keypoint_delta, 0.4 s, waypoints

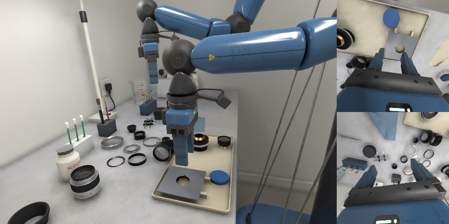R -62 114 713, 0 100 0, 8 0 -100, 94. L 23 252 401, 0 100 0, -34 0 -94, 47. Base. Camera 330, -2 33 94, 100 7 0

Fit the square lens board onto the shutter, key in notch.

R500500500 L500503502499501501500501501 B500500500
